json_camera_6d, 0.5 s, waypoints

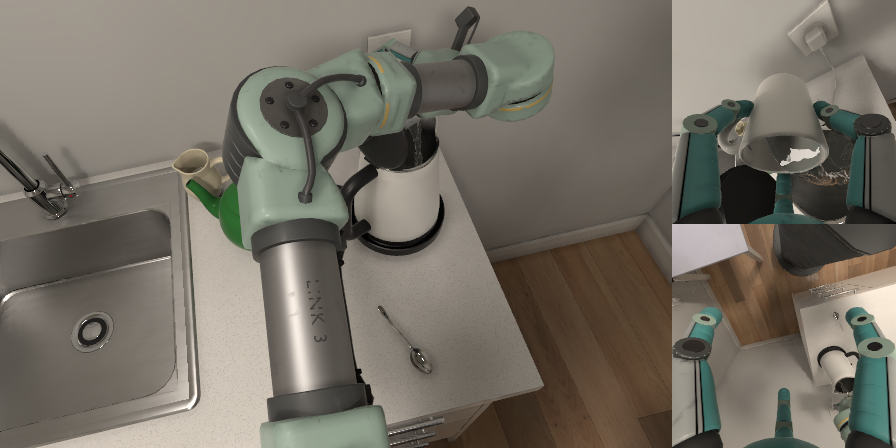R 369 71 304, 7 53 85, -84 -43 33, 142, tips 0 -82 147, 71 41 147, -71 41 147. L 91 -208 734, -43 -20 88, 89 -22 39, 72, tips 0 44 146, 39 -23 146, -37 -22 146. Camera 790, -7 -52 -85
{"right": {"position": [0.369, 0.071, 0.304], "rotation": [-0.539, 0.734, -0.413, -0.840, -0.428, 0.334], "gripper": 0.142, "thumb": [0.000, -0.082, 0.147], "index": [0.071, 0.041, 0.147], "middle": [-0.071, 0.041, 0.147]}, "left": {"position": [0.091, -0.208, 0.734], "rotation": [-0.114, -0.955, -0.275, 0.894, -0.219, 0.391], "gripper": 0.072, "thumb": [0.000, 0.044, 0.146], "index": [0.039, -0.023, 0.146], "middle": [-0.037, -0.022, 0.146]}}

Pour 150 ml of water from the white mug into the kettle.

{"right": {"position": [0.368, 0.071, 0.304], "rotation": [-0.539, 0.735, -0.411, -0.840, -0.429, 0.333], "gripper": 0.142, "thumb": [0.000, -0.082, 0.147], "index": [0.071, 0.041, 0.147], "middle": [-0.071, 0.041, 0.147]}, "left": {"position": [0.093, -0.204, 0.733], "rotation": [-0.067, -0.910, -0.408, 0.876, -0.249, 0.413], "gripper": 0.057, "thumb": [0.000, 0.019, 0.139], "index": [0.005, -0.004, 0.133], "middle": [-0.005, -0.007, 0.133]}}
